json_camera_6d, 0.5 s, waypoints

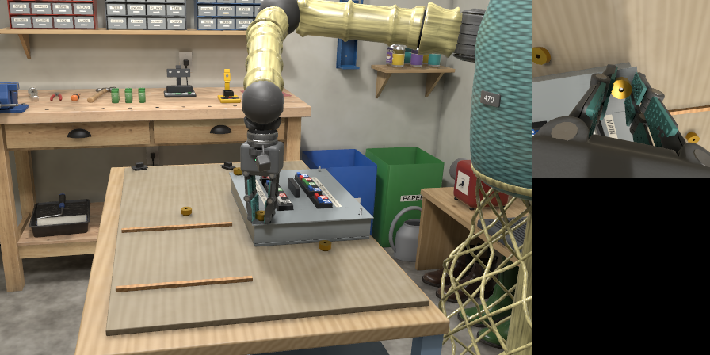R -10 69 1215, -1 95 30, -97 -9 24, 23. Base. Camera 528, 2 -95 -31
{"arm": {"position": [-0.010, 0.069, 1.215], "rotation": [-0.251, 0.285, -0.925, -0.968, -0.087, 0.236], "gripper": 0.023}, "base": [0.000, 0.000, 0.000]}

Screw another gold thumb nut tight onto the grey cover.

{"arm": {"position": [-0.010, 0.069, 1.215], "rotation": [-0.962, 0.064, -0.267, -0.274, -0.289, 0.917], "gripper": 0.021}, "base": [0.000, 0.000, 0.000]}
